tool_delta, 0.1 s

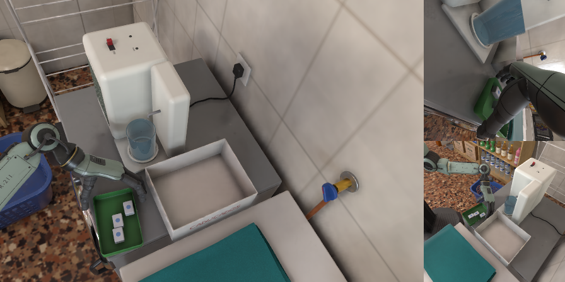R -166 888 348, 17 85 -51, 95 0 31, 115, tips 19 -20 144, 27 132 145, 5 132 146, -16 134 141. Camera 917, 11 84 53, 99 -13 0

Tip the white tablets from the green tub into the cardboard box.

R502499504500501500500t500500500i500500500m500500500r500499500
